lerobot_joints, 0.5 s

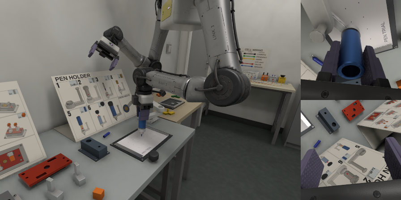R joints 6 8 -33 126 38 -82 107, 363 34 341, 21 74 -64, 80 24 55, 94. L joints -15 27 -45 121 7 -92 67, 182 135 122, 0 0 -100, -27 96 0, 33. Torso joints 597. Base. Camera 243 810 418, -13 -94 -31, -99 11 6
{"right_j1.pos": 5.8, "right_j2.pos": 7.9, "right_j3.pos": -32.8, "right_j4.pos": 125.6, "right_j5.pos": 38.3, "right_j6.pos": -81.5, "right_j7.pos": 106.6, "right_grip.pos": 100, "left_j1.pos": -14.6, "left_j2.pos": 27.2, "left_j3.pos": -45.4, "left_j4.pos": 121.2, "left_j5.pos": 7.3, "left_j6.pos": -91.5, "left_j7.pos": 67.0, "left_grip.pos": 35, "t1.pos": 597.3, "forward.pos": 0.0, "left.pos": 0.0, "turn_left.pos": 0.0}

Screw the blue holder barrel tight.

{"right_j1.pos": 5.8, "right_j2.pos": 7.9, "right_j3.pos": -32.8, "right_j4.pos": 125.6, "right_j5.pos": 38.3, "right_j6.pos": -81.6, "right_j7.pos": 106.6, "right_grip.pos": 100, "left_j1.pos": -3.4, "left_j2.pos": 34.6, "left_j3.pos": -60.1, "left_j4.pos": 121.2, "left_j5.pos": 13.1, "left_j6.pos": -88.7, "left_j7.pos": 34.0, "left_grip.pos": 28, "t1.pos": 597.2, "forward.pos": 0.0, "left.pos": -0.1, "turn_left.pos": 0.0}
